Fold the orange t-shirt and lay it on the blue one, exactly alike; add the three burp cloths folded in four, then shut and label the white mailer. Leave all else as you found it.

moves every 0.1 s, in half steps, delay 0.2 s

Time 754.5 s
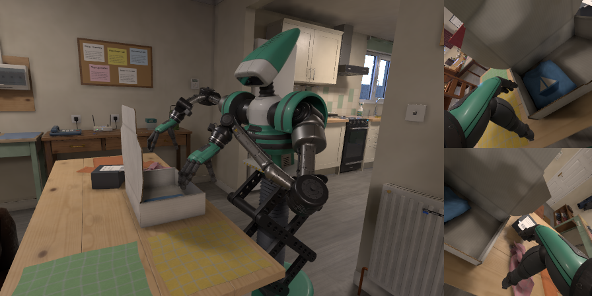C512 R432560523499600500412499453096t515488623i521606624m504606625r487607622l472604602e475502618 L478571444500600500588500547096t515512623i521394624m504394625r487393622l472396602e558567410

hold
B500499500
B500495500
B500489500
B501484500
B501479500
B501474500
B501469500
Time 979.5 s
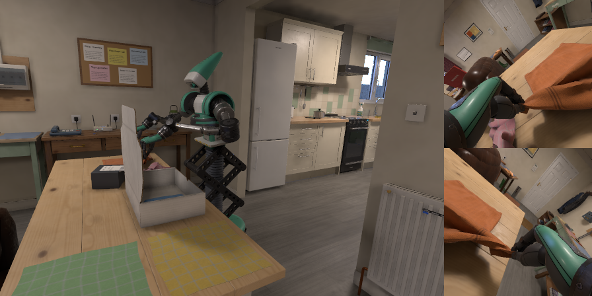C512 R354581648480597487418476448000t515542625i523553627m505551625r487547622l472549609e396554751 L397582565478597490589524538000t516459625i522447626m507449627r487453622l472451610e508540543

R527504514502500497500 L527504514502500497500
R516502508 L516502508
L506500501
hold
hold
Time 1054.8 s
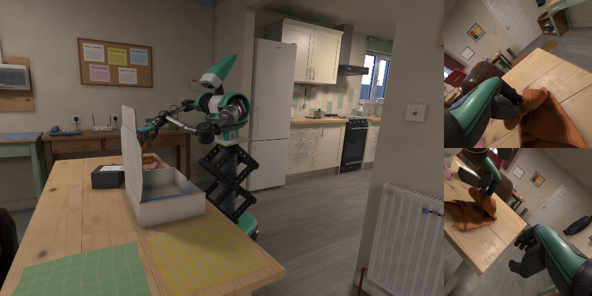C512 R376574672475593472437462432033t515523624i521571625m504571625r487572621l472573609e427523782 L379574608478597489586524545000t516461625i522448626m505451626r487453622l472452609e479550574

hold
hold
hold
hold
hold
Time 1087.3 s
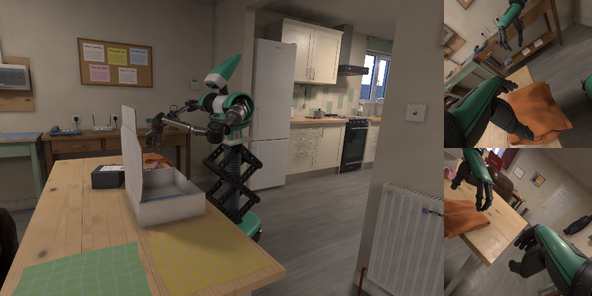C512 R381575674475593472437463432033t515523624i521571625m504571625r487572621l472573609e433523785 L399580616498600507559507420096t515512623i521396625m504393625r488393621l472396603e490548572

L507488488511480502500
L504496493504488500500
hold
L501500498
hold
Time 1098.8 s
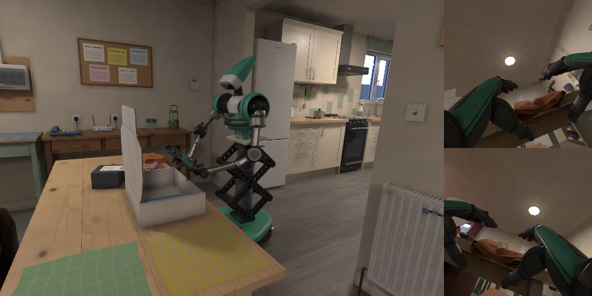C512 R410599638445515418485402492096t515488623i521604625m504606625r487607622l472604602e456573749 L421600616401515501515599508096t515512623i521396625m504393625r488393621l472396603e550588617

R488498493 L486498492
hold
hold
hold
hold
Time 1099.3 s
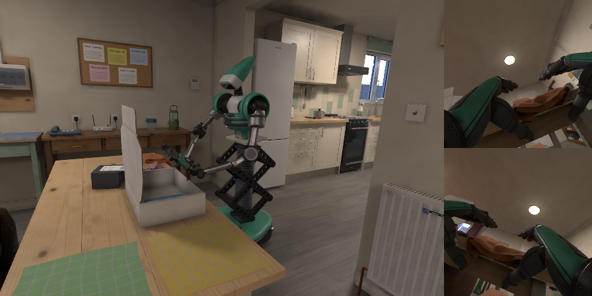C512 R405599636445515418485402492096t515488623i521604625m504606625r487607622l472604602e455573745 L417600614401515501515598508096t515512623i521396625m504393625r488393621l472396603e545587616

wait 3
L500500500
hold
L500500500
hold
Rt500508502i500497501m500497500r500497500l500498502 Lt500491502i500503501m500504501r500504500l500503502
Rt500509502i500495501m500495500r500495500l500497502 Lt500489502i500505501m500506501r500506500l500504502
Ri500496500 Lm500505500l500504502
Rt500505500m500495500r500496500l500496502 Lt500494500m500504499r500505500l500503501
Rm500495500r500496500l500496502 Lt500496500i500498499m500504500r500506500l499500500
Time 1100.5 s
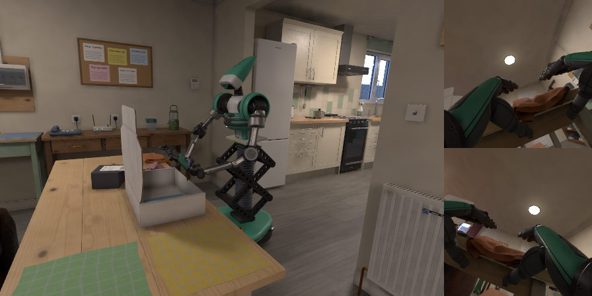C512 R406599636445516418485402492094t515493624i521601626m504604625r487604622l472603603e455573746 L417600614401515501515598508093t515506624i521399626m504396626r488397621l472399604e545587616

Rt500502499i500504498r500496500 Lt500497500i500496498m500505500r500506500l500499500
Rt499503500i500509498m500495500r500496500 Lt500495500i500491498m500506500r500506500l500503502
Rt499505500m500495500r500496500l500499501 Lr500506500l500499500
Rt500506500m500495500r500496500l500499501 Lt500496500m500505500r500506500l500503501
Rm500495500r500496500l500498501 Lt500496500m500505500r500506500l500504502
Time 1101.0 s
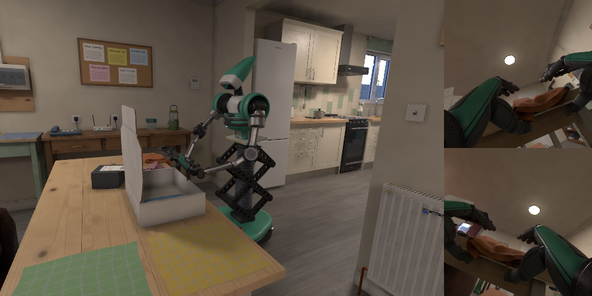C512 R406599636445516418485402492082t515499624i521596627m504597625r487597622l473598606e455573746 L417600614401515501515598508079t515498625i521404627m504404625r488405621l472401605e545587616

Rt500504500m500495500r500496500l500496502 Lt500496500m500505500r500505500l500505502
Rt500504500m500495500r500496500 Lt500496500m500505500r500505500l500505502
Rt500505500m500495500r500496500l500496502 Lt500497500m500505500r500505500
Rm500495500r500496500l500496502 Lt500497500m500505500r500505500l500506501
Rt500504500m500495500r500495500l500495501 Lt500497500m500505500r500505500l500506501
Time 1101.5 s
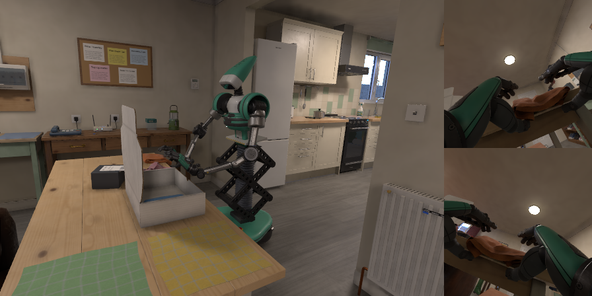C512 R406599636445516418485402492074t515506624i521602625m504589625r487591622l473594607e455573746 L417600614401515501515598508073t515492625i521398625m504411625r488414621l472407608e545587616

Rt500504500m500495500r500495500l500495501 Lt500497500m500505500r500505500
Rm500495500r500495500l500495500 Lt500497500m500505500r500505500l500504500
Rt500503500m500495500r500495500l500495500 Lt500497500m500505500r500505500l500504500
Rt500503500m500495500r500495500l500495500 Lt500497500m500505500r500505500l500504500
Rt500503500m500495500r500495500l499495500 Lt500497500m500505500r500505500l500504500
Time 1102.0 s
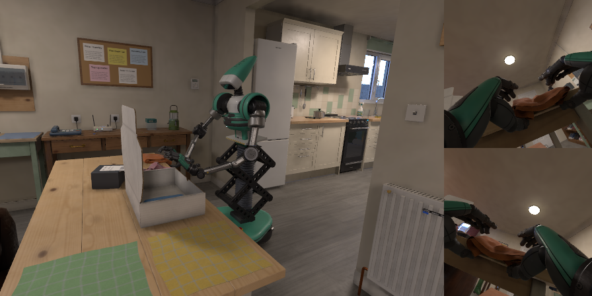C512 R406599636445516418485402492065t515512624i521602625m504581625r487584622l473587609e455573746 L417600614401515501515598508065t515488625i521398625m504419625r488422621l472415610e545587616

Rt500503500m500495500r500495500l499495500 L500498500t500497500m500505500r500505500l500504500
Rt500503500m500495500r500495500l500495500 Lt500497500m500505500r500504500l500504500
Rt500503500m500495500r500495500l500495500 Lt500497500m500505500r500504500l500504500
Rt500503500m500495500r500495500l500495500 Lt500497500m500505500r500504500l500504500
Rt500503500m500495500r500494500l500495500 Lt500496500m500505500r500504500l500504500
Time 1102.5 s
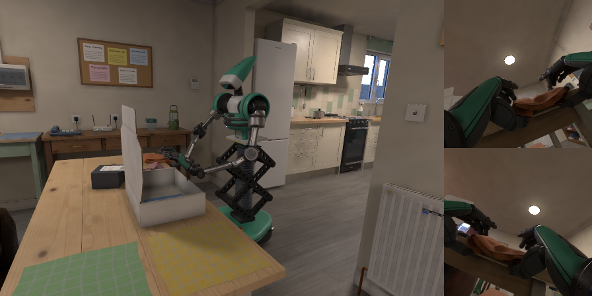C512 R406599636445516418485402492057t515516624i521602625m504574625r488577622l472578609e455573746 L417600614401515501515598508057t515484625i521398625m504426625r488429621l472422609e545587616

Rt500503500m500495500r500495500l500495500 Lt500496500m500505500r500504500l500504500
Rt500503500m500495500r500494500l500495500 Lt500496500m500505500r500504500l500504500
Rt500503500m500495500r500494500l500495500 Lt500496500m500505500r500504500l500505500
Rt500503500m500495500r500494500l500495500 Lt500496500m500505500r500504500l500505500
Rt500504500m500495500r500494500l500495500 Lt500496500m500505500r500504500l500505500
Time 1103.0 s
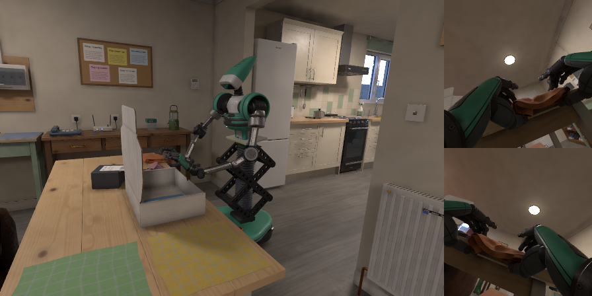C512 R406599636445516418485402492049t515520624i521602625m504566626r488569622l472571609e455573746 L417600614401515501515598508048t515479625i521398625m504434625r488435621l472428609e545587616

Rt500504500m500494500r500494500l500495500 Lt500496500m500505500r500504500l500506500
Rt500504500m500494500r500494500l500495500 Lt500495500m500505500r500504500l500506500
Rt500504500m500494500r500494500l500495500 Lt500495500m500505500r500504500l500506500
Rt500504500m500494500r500494500l500495500 Lt500495500m500506500r500504500l500506500
Rt500504500m500494499r500494499l500495500 Lt500496500m500506500r500504500l500506500
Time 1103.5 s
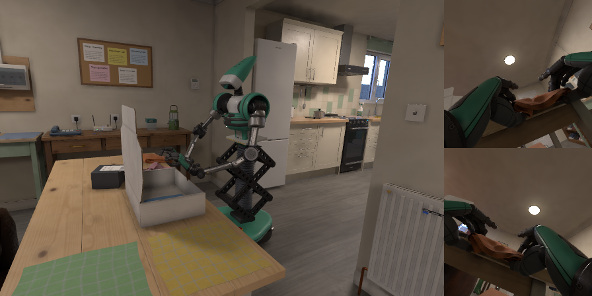C512 R406599636445516418485402492040t515525624i521602625m504558626r487560622l472563609e455573746 L417600614401515501515598508039t515474625i521398625m504441626r488441621l472437610e545587616

Rt500504500m500493499r500493499l500495500 Lt500496500m500506500r500505500l501506500
Rt500504500m500493499r500493499l500495500 Lt500495499m500507499r500505500l501506500
Rt499505500m500493499l500495500 Lt500495500m500507499r500505500l500506500
Rt499505499m500497498r501494499l500495500 Lt500495500r500505500l500506499
Rt499506500r501497499l500495500 L500502500m501503498r500505499
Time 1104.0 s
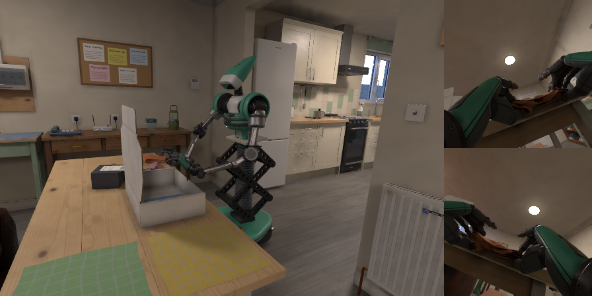C512 R406599636445515418485401492033t516530625i521602625m504553627r487553623l472556609e455573746 L417600614401515501515599508030t515468625i521398625m504447627r488447622l472445610e545587616

Rt500506500 Lt500493500
Rt500505500 Lt500493499r500504499
Rt500507499 Lt499492499r500503499
Rt500507499 Lt499491499
hold
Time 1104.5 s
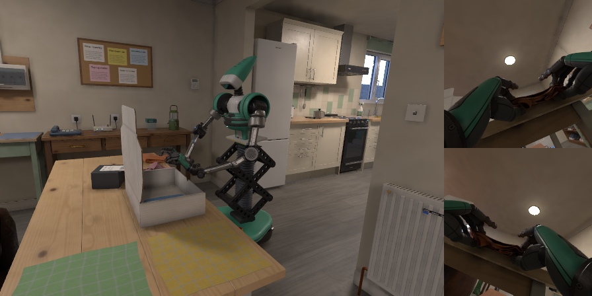C512 R406599636445515418485401492028t515536625i521602625m504555627r487552623l472549609e454573746 L417599614401515501515599508026t516463626i521398625m504447627r487449623l472451609e545587616

Rt500506500 Lt500495499i500499500r500492500l499493501
Rt499507500 Lt502482492i500508502m501510495r501480499l500476500
Rt499507499 Lt503469484i500516503m501515493
Rt499507499r500499499l500501500 Lt505462478i499521503m501517491
Rt501520493i500491502m501488495r501517498l499518501 Lt503468481
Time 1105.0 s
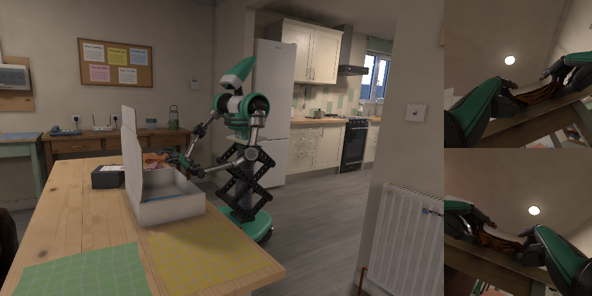C512 R406599636445515418485401492025t516539626i521602625m504556628r487553623l472549609e454573746 L417600614401515501515599508022t515459625i521399626m504445628r487442623l471444610e545587616

Rt503533485i500483503m501484493l500523500 Lt500480487i500508501
Rt505541478i500479503m502481491 Lt498490493r500502499
R500500500i500487500l501509499 Lr500503499
Rt500523485i500494499r500497499 L500500500i500505500
Rt500520487i500495499m505484492
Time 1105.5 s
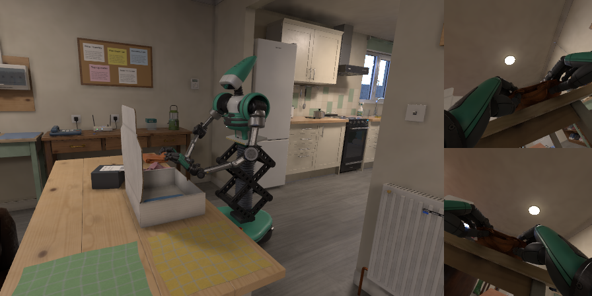C512 R406599636445515418485401492000t519559620i521584629m501557628r488568621l472569610e455573746 L417600614401515501515599508000t522435614i520415629m504446627r487430622l472427609e545587616

Ri500495499l500499500 L501500498r500499500
Ri500495499r501496499
R500500500i500495499
Ri499495499 L500500500r500501500
Ri499495499 Lr500502500
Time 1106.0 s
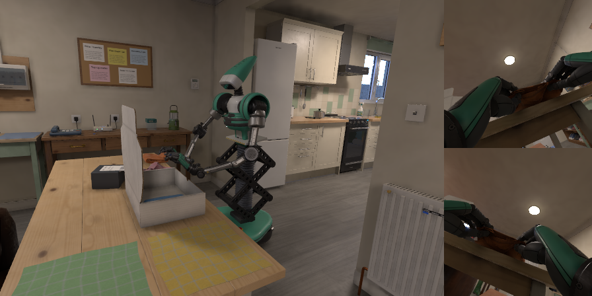C512 R406599636445515418485401492000t520561619i521582629m501553627r487568621l473571609e454573746 L417599614401515501515599508000t523435615i520416629m504448626r487431621l472427609e545587616

Ri500495499
Ri500495499 L501500498r500499500
Ri500495499 L501498498r500497500
R500500500i500495499
Ri500495499 Lr500501500
Ri500495499 L500500500r500504499
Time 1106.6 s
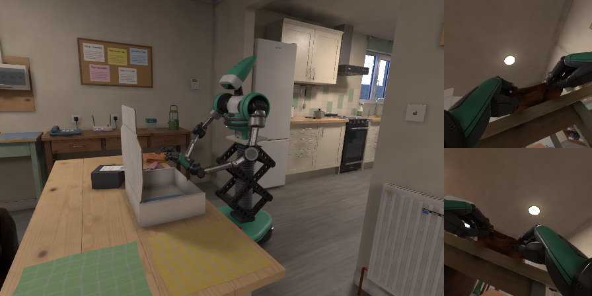C512 R406598636445515418485401492000t520561619i521582629m501552627r487567621l473571609e454572746 L417599614401515501515598508000t523435615i520416629m504449626r487431621l472427609e545587616

Ri499495499r500499500
R499500502i499495499 L500498500r501500500
Ri499495499 Lr500497501
R498500499i500495499
Ri500495499r501500500 Lr500499500
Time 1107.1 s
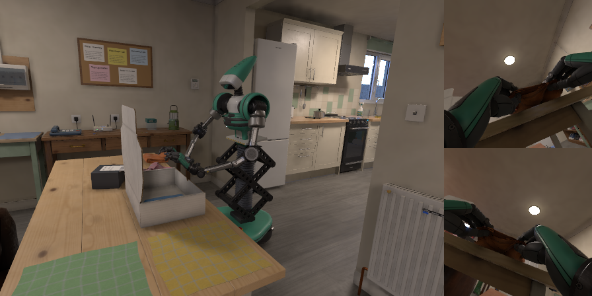C512 R406598636445515418485401492000t520562619i521582629m501551627r487567621l473571609e454572746 L417599614401515501515598508000t523435615i520416629m504450625r488433620l472427609e545587616

R500498500i500495499 L500498500r500501500
Ri500495499 Lr500502500
Ri500495499
Ri499495499r500499500 Lm500509495r500499500
Ri499495499 Lr500497500
Ri499495499
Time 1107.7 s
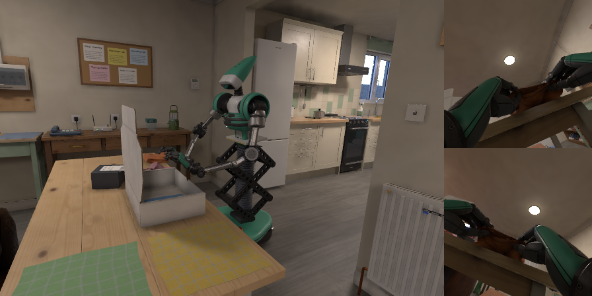C512 R405598636445516418485402492000t520562619i521582629m501550626r488567621l473571609e454572746 L417598614401515501515598508000t523435614i520416629m505452624r488432621l472427609e545587616

Ri500495499r500501500 Lt498491494r500501500
Ri500495499 Lm502507496r500504499
Ri500495499
Ri499495499r500499500 Lr500501500
Ri499495499r500498499 Li500505500
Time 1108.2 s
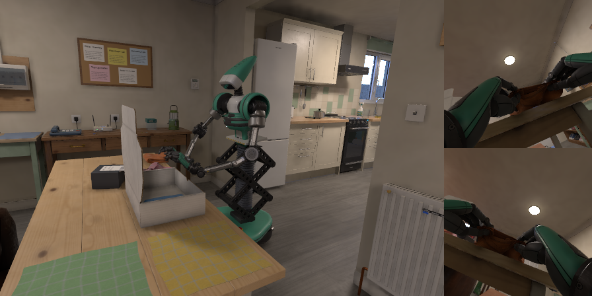C512 R406598636445515418485402492000t520562619i521582629m501550626r487568621l473571609e454572746 L417598614401515501515599508000t521433614i520416629m503454623r488433621l472427609e545587616

Ri499495499
Ri500495499r500499500 Lr500499500l500501500
Ri500495499r501499500
Ri500495499
Ri500495499r501500500 Lr500501500
Ri499495499
Ri499495499
Ri499495499r500499500 Lr500499500
Ri500495499
Ri500495499
Ri500495499r500501500 Lr500501500
Ri500495499 Lr500502500
R498496499i499495499 L500496500
R497486498501500498500i499495499r500498499 L498486499501500498500r500499500
R497476498500500496500i499495499r500497499 L497476498503500495500r500497501
R496470500501500494500i500495499 L497470498503500495500
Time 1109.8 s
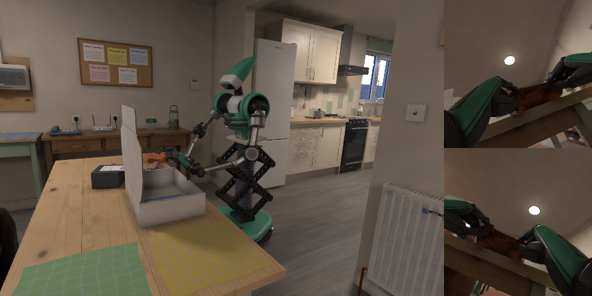C512 R405598636445516418485402492000t521562619i521582629m502549626r488568621l473571609e454572746 L417598614401515501515598508000t521433614i520416628m503454623r488433621l472428609e546587616

R494468499505500491500i500495499 L497468498502500492500m501502499r500501500
R493468496508500486500i500495499r500501500 L495466497506500487500
R493468496509500482500i499495499 L495464497510500483500r500501499
R495466497509500482500i499495499 L495466497511498481500m499504498r500499500
R494468499508500484500i499495499r500499500 L495468497510498483500
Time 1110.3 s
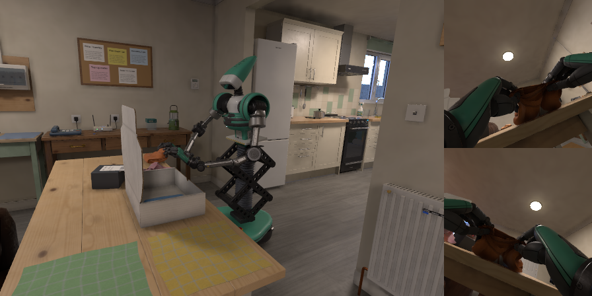C512 R404591635446523419477403488000t521562619i521583629m502547625r487566621l473571609e453570752 L415591613403523502523597511000t523432613i521415628m506458622r488432621l472428609e549587615

R494472499508500484500i500495499r500498500 L495470497509500485500m499504498r500501500
R495476497509500485500i500495499 L495474497508500486500
R495478497508500486500i500495499r500501500 L495478497506500487500
R498484499503500490500i500495499r500503501 L497484498503500490500r500499500
R500492500i500495499 L498492499502500497500
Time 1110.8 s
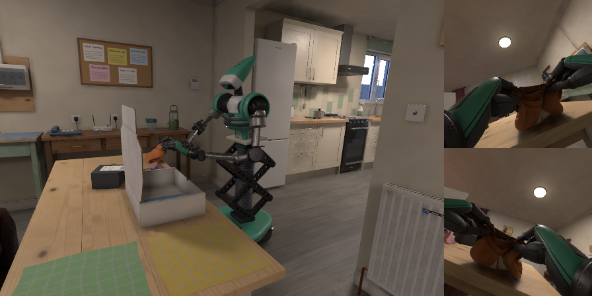C512 R402583634451538421462410480000t521562619i521582629m502547625r487565621l473571609e452567757 L414583612408538504538590520000t525432613i521416628m506458622r488433621l472428609e551588618

Ri499495499r500499500
Ri499495499 Lr500501500
Ri499495499r500499499
Ri500495499r500501500
Ri500495499 Lr500499500
Ri500495499r500499500
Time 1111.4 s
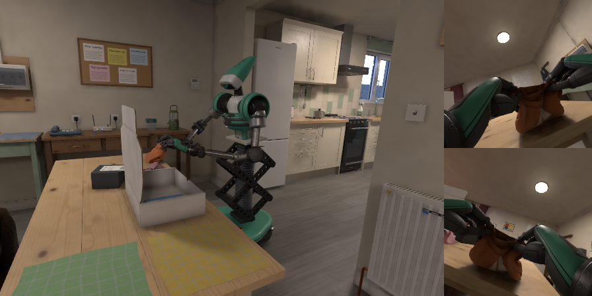C512 R402581634453541422458412479000t521562619i521582629m502547625r487566621l473571609e451566758 L413581612409542505542588522000t525432613i521416628m506458622r488433621l472428609e551588620

Ri500495499
Ri500495499 Lr500501500
Ri499495499r500501500
Ri499495499
Ri499495499 Lr500499500
Ri500495499r500499500 Lr500498500
Ri500495499r500498500
Ri500495499 Lr500501500
Ri500495499r500501500 Lr500504499
Ri499495499r500503501
Ri499495499 Lr500499500
Ri499495499r501500500 Lr500497501
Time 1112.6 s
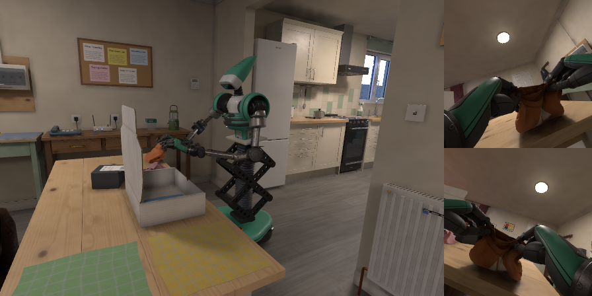C512 R402581634453541422458412479000t521562619i521582629m502547625r487566621l473571609e451566758 L413581612409542505542588522000t525432613i521416628m506458622r488433621l472428609e551588620

Ri500495499r500499499
Ri500495499 Lr500501500
Ri500495499r500498500 Lr500501500
Ri500495499r500498500
R497492498503500495500i500495499 L497492498502500497500r500499500
R491484495506500490500i499495499r500502500 L491484495505500491500r500498500
R490478494507502488500i499495499r500503501 L490476494507500488500
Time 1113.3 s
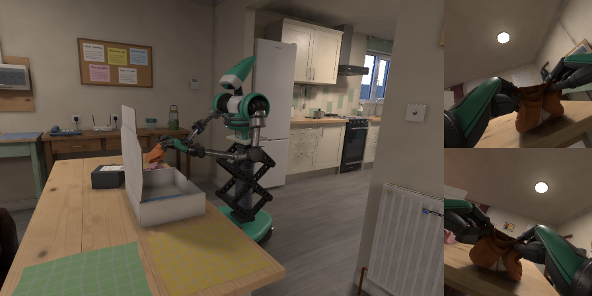C512 R402581634453541422458412479000t521562619i521582629m502547625r488566621l473571609e451566758 L413581612409542505542588522000t525432613i521416628m506458622r488433621l472428609e551588620

R491474495508502486500i499495499 L491472495508500486500r500501500
R491470495508500486500i500495499r500499500 L491470495508500486500r500503499
R491468495509500485500i500495499 L491468495509500485500
R492464498510500483500i500495499r500499499 L493466496509500482500r501500500
R494462499509500482500i500495499r500501500 L495462497509500482500r500499501e469498509
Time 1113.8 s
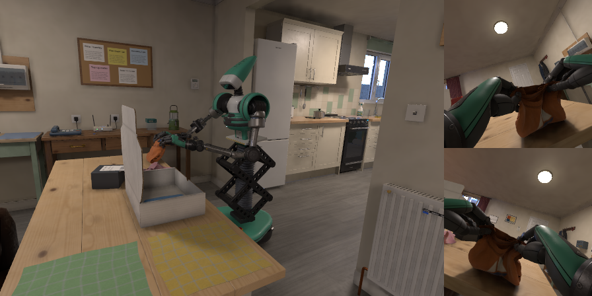C512 R400576633458551425448419473000t521562619i521582629m502547625r487568622l473571609e448563758 L411576611414551508551582527000t525432613i521416628m506458622r488433621l472428609e546589624

R498460499510500480500i500495499r500501500 L498456499510500483500e470494491
R500456500511500481500i500495499r500499500 L501454498511500481500e470492480
R502450501512500479500i499495499 L504452500510500480500r500498500e468488471
R505448503511500478500i499495499 L505448503510500480500e466484463
R509446505511500478500i499495499r500501500 L509446505510500480500e466478456
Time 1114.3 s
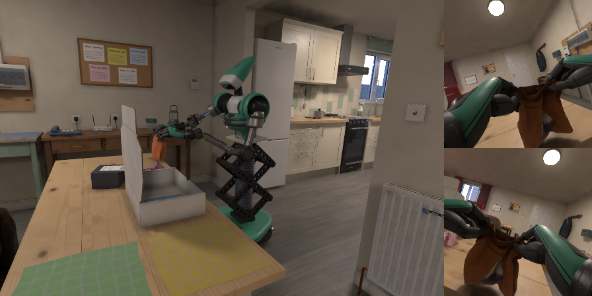C512 R399566632467564430436431466000t521562619i521582629m502547624r487567621l473571609e441551759 L410566610424564514564569534000t525432613i521416628m506458622r488433621l472428609e538588625

R510448506511500481500i500495499 L511448505510500480500r500502499e467474450
R512450507510500483500i500495499 L513452506509500482500r500504499e470472449
R512456507509500482500i500495499r500499500 L515454507508500484500e473470451
R515460509508500484500i500495499r500498499 L516458508508500486500r500501500e474474466
R519462511507500488500i500495499 L518462509507500488500r500498501
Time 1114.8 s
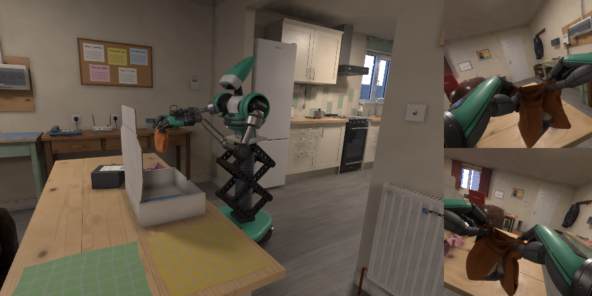C512 R401553633479574436426446461000t521562619i521582629m502547624r487567621l473571609e435537759 L413554612436574520575554539000t525432613i521416628m506459621r488432621l472428609e529582613

R523464512506500490500i500495499r501500500 L522466511506500490500r500497501
R523466512505500491500i499495499 L522466513505500491500
R522472513505500491500i499495499r500500501e498474503 L524470515503500490500
R524474515505500491500i499495499 L523474512503500490500r500501500e488482481
R523476512505500491500i500495499r499500500 L523478512504500493500e492484479
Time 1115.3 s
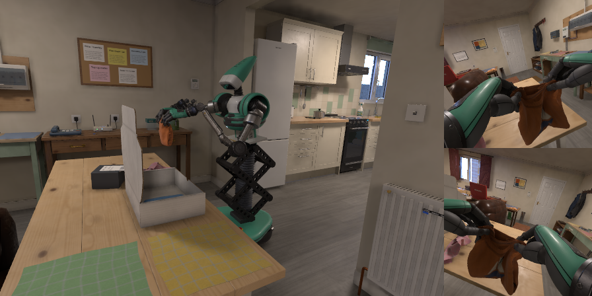C512 R407543636489581442419459458000t521562619i521582629m503546624r488566621l473571609e433529760 L419543615446580525580541543000t525432613i521416628m506459621r488432621l472428609e522577608

R522480511504500493500i500495499r500503500 L522480511504500493500
R512488507i500495499 L513488506r500499500
R503494502i500495499r500501500 L503494502r500498500
Ri500495499r500496499
Ri500495499 Lr500501500
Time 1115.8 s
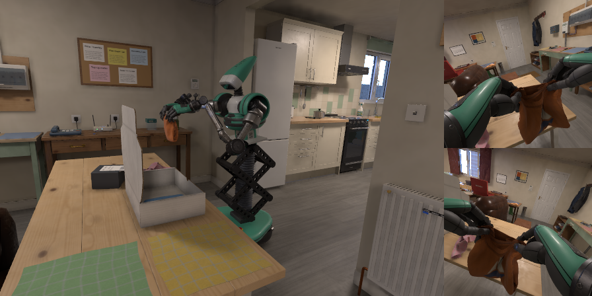C512 R413537640494583445417465456000t521562619i521582629m503546624r488568621l473571609e433525761 L424537618451583527583535544000t525432613i521416628m506459621r488433621l472428609e519574605

Ri499495499 Lr500503499
Ri499495499r500502501
Ri499495499 Lr500499500
Ri500495499r500503501 Lr500499500
Ri500495499
